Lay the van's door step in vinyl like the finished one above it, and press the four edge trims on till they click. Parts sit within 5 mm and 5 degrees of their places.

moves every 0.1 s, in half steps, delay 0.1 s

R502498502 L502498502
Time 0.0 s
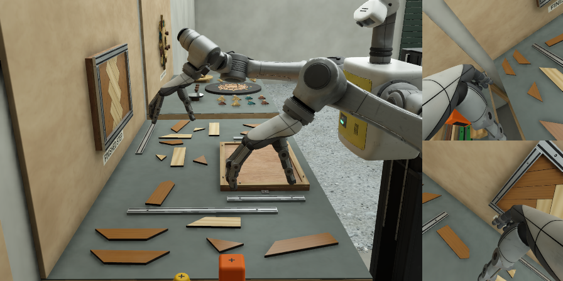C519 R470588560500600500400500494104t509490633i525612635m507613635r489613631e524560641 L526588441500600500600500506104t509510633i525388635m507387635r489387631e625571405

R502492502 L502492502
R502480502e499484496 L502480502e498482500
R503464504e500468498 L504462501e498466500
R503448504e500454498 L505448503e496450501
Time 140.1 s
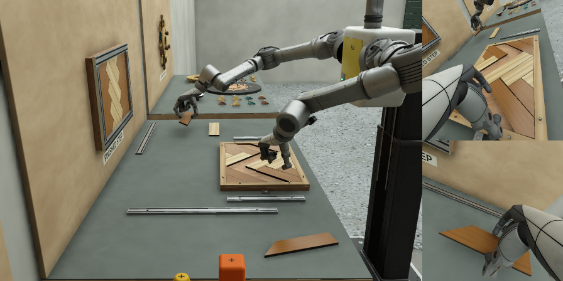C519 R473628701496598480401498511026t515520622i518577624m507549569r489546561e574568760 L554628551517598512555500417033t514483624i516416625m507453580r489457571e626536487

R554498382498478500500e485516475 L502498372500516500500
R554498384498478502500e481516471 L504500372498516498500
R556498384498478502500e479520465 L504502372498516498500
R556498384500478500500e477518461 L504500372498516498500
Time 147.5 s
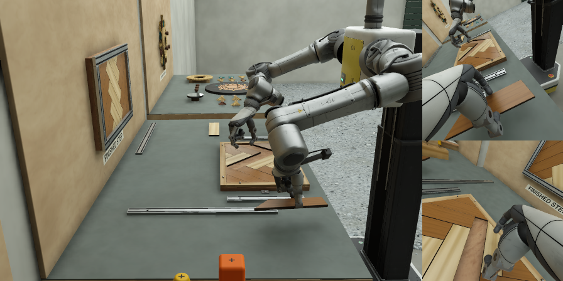C519 R529628611509597479412497452033t514517624i516585625m507547580r489543571e559581723 L555628499521598499505498400026t515479622i517422624m507452568r489454561e620544488

R474498623502518498500e531488595 L496496628500522502500t501488497
R474498623502518498500e535486591 L496496628500524502500t501488497
R474500623502518500500e539484589 L496498626500524500500t501488497
R474500623500518500500e543480586 L496498628500522500500t501488497
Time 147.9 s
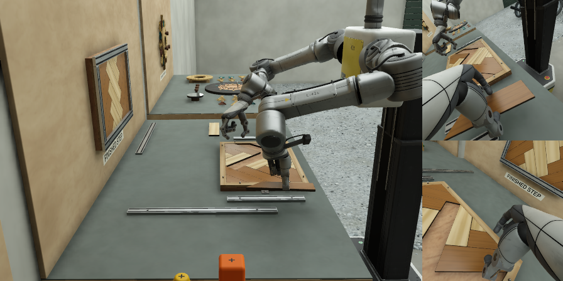C519 R522628636506598479407498464033t514517624i516585625m507547580r489543571e566579743 L554628524521598495488497401026t515479622i517422624m507452568r489453560e615545489

R474500623500518500500e545478582 L498498628500522500500t501488497
R472498623502518500500 L498496628500522500500t501488497
R474500623502518500500 L498496626500522500500t501488497
R474498623502518500500 L498496626500524502500t501488497
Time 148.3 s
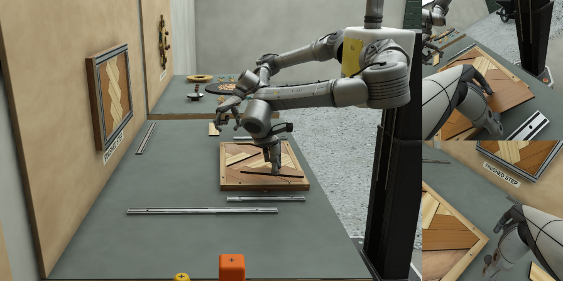C519 R516628661504598478403498476033t514517624i516585625m507547580r489543571e576574760 L552628550520598490472496404026t515479622i517422624m507452568r489453560e604552493

R474500623502518498500e548468560 L498498626500522502500t501488497e426538544
R474498623500518498500e546464556 L498498626500522502500t501488497e422536555
R474498623500518500500e546466550 L498498626500522500500t501488497e418534563
R474500623500518500500e545472542 L498496626500524500500t501488497
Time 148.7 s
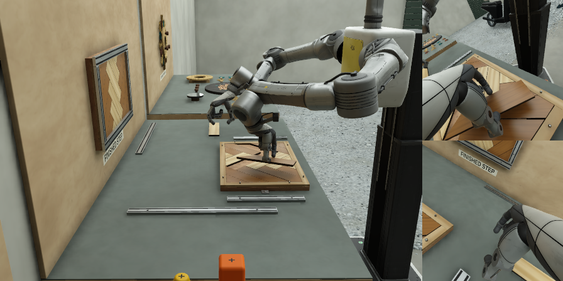C519 R509628686502598478401499489033t514517624i516585625m507547580r489543571e586567772 L550628576517598486456495410026t515479622i517422624m507452568r489453560e589559503

R474506619502518500500e541476535 L498496626500524502500t501488497
R476514609502516500500e531482525 L498498624500522502500t501488497
R483530579502512500500 L498498624500522502500t501488497
R490542550500508500500 L498498622500522502500t501488497
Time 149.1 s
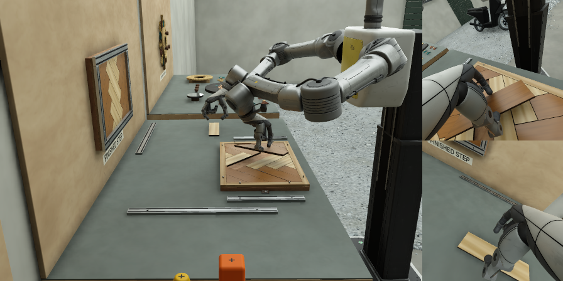C519 R504631708500598479400500500033t514517624i516585625m507547580r489543571e594563778 L549628602514597483442494419026t515479622i517422624m507452568r489453560e572565521

R497542520 L498502618500522502500t501488497
R502532504 L498506612500520502500t501488497
R502516498 L501514592500516502500t501488497
L502522568502512502500t501488497
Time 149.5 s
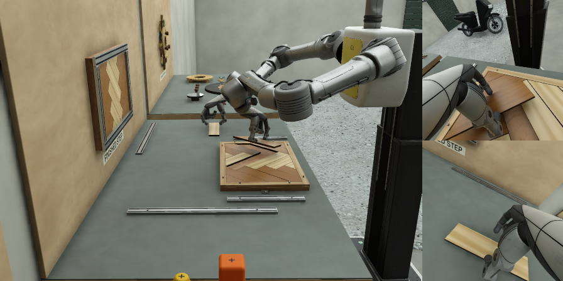C519 R503639711500598478400500501033t514517624i516585625m507547580r489543571e595568778 L548630625511597480431493428026t515479622i517422624m507452568r489453560e560570542

L501526536502508500500t501488497
L502526512t501488497
L502516498t501488497
Lt501488497
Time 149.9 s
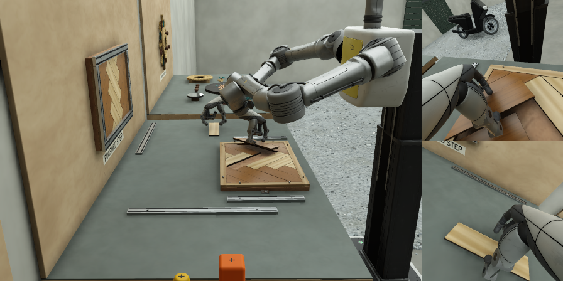C519 R503639711499598479400500501033t514517624i516585625m507547580r489543571e595568778 L547635630511597480428494431026t515479622i517422624m507452568r489453560e559574548

R502498498 Lt501488497
Lt501488497
Lt501488497
Lt501488497
R502498496 L500498496t501488497
R502498494 L500498492t501488497
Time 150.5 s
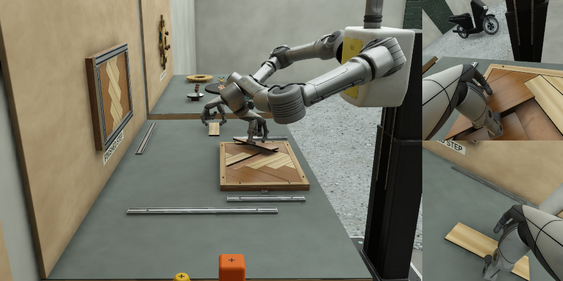C519 R503639711499598479400500501033t514517624i516585625m507547580r489543571e595568778 L547635630511597480428494431026t515479622i517422624m507452568r489453560e559574547

Lt501488497
Lt501488497
Lt501488497
Lt501488497
R502498498 L502500498t501488497
R502508498502502500500 L500508498t501488497
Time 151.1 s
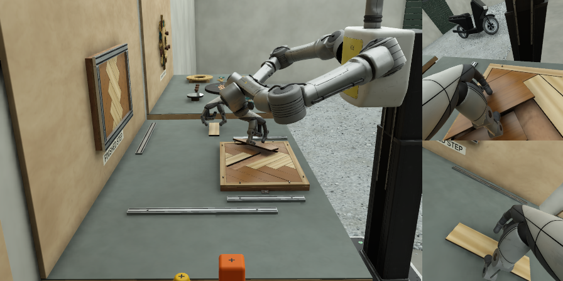C519 R503639711499598479400500501033t514517624i516585625m507547580r489543571e595568778 L547635629511597480428494431026t515479622i517422624m507452568r489453560e559574547

R504520498 L498514498500500498500t501488497
R504522498 L498514498500500496500t501488497
R502518498 L500510498t501488497
L506504498t501488497
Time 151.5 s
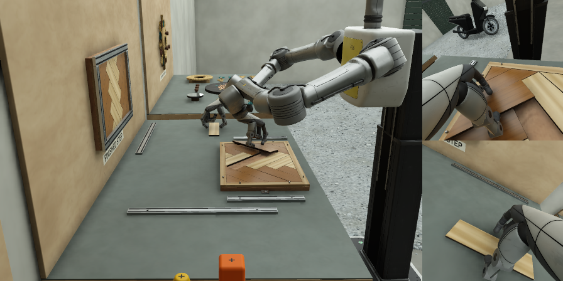C519 R503643711499598479400500502033t514517624i516585625m507547580r489543571e595571777 L547638629512597480428495431026t515479622i517422624m507452568r489453560e559576548

L510500500t501488497
L508498500502500498500t501488498
R502498498 L504500498504500496500t501488498
L500502496506500494500t501488498
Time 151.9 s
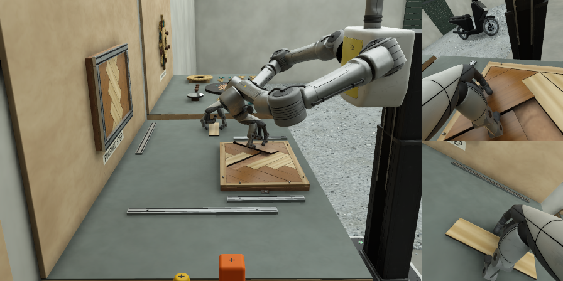C519 R503643711499598479400500502033t514517624i516585625m507547580r489543571e595572777 L548638630513597481428496431026t515479622i517422624m507452568r489453560e559576548

L500502496506500492500t501487497
L500500498t501487497e498500504
L500500498502500498500t501487497
Lt501487497
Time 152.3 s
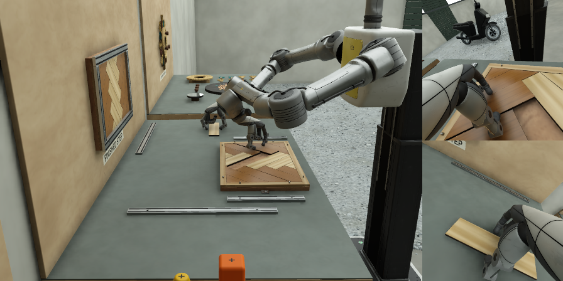C519 R503644711499598479400500502033t514517624i516585625m507547580r489543571e595572777 L548639630517597484428501431026t515479623i517423624m507452568r489453560e560577548

Lt501488497
Lt501487497
Lt501488497
Rt500501499i500498498 Lt501490498i502510497
Rt501504498i500495498 Lt500496499i500504499
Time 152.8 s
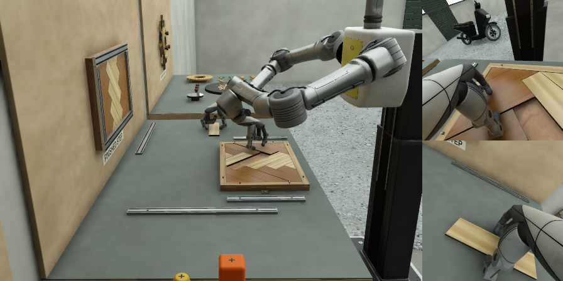C519 R503644711499598479400500502033t514517624i516584625m507547580r489543571e595572777 L547639630517597484428502430026t515479622i517422624m507452568r489453560e560577547

Ri500495499 Lt500501500i500499500
Rt501504499i501495500
Ri500495500 Lt500502500i500499500
Rt500498501i501495500 Li500498500
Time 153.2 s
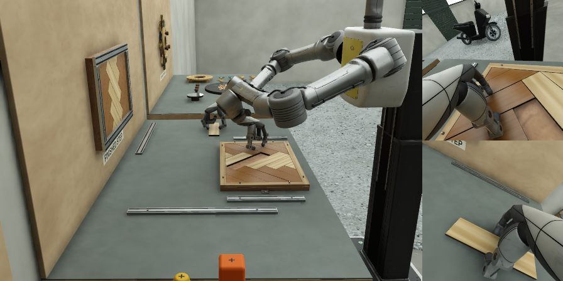C519 R503644711499598479400500502026t515520622i517578623m507547580r489543571e595572777 L547639630517597484428502430027t515480622i517422624m507452568r489453560e560577547

Rt499500500i500498499 Lt499503502i499497500
Rt500504500i501497499m500500498r500500498 Lt498506504i499494501m500501503r500501503
Rt500505500i500498499m500500497r500500497 Lt499506504m500501506r500501505
Rt501507499i501495499m500500496r500500497 Lt499507504m500500507r500501506
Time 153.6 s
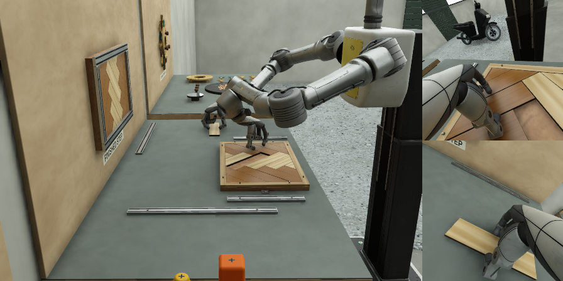C519 R503643711499598479400500502026t515520623i517577623m507547578r489544569e595572777 L548638630517597484428501431031t514481625i516416625m507453571r489454563e559577548

Ri501494498m500500497r500500497 L500502496m500500507r500501506
R500498498t501508498i501492498m500500497r500500497 L500496496t499507501m500500506r500501505
R500494498t501509498i501491498m500500497 L500488494m500501505r500502504
R502486498t501509498m500500497r500501497 L500472494t499508499m500500503r500501503
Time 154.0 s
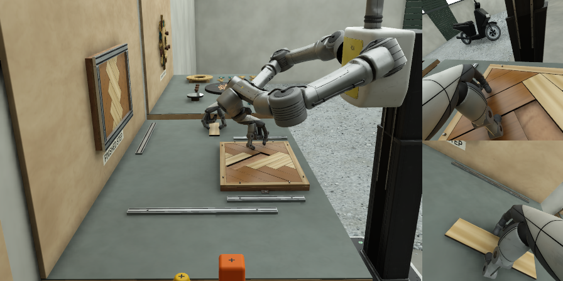C519 R503643711499598479400500502026t515520623i517577624m507547574r489544566e595572777 L547637629517597484428501430037t513487626i516415625m507453579r489456570e559576547

R504478498t501510498i501490497m500500497 L502458490t500499499
R504464498t501511497i502488496m500501497r500501498 L501458468500494500500t501496498r500500501
R502452496t501512497r500501498 L500466440498486502500t501494498
R505444484500492500500t501513497i502487496m500501498r500501498e486458502 L497478410498482502500
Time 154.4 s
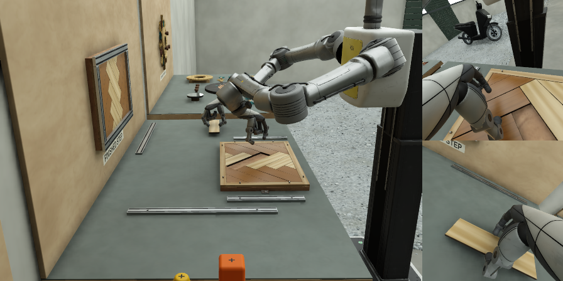C519 R503637711499598479400500502026t515520622i517577624m507548570r489545563e595568778 L547629623517597484432500427034t514484624i516415625m507453580r489456571e561572540

R507444470500484498500e482454499 L496490394498478502500
R514454448500470498500t501513498m500500498r500501498 L494496382496476502500
R521470427500456498500t501513497 L494500376496474502500e557472410
R527484411500446498500 L492498374496474502500
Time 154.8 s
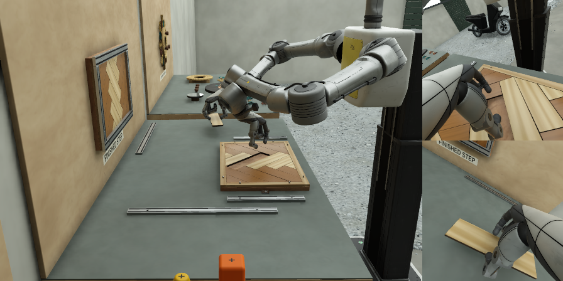C519 R506629701504598480402501482026t515520623i517577624m507548568r489546561e591560777 L546628600518597486445498417033t514483624i516415625m507453580r489456571e573566520

R527492401500440498500 L492498372496472502500
R530496397500438498500 L494500372494474502500
R529498397500438498500 L492500372494474502500
R530498397500438496500 L492500374494474500500e562466446
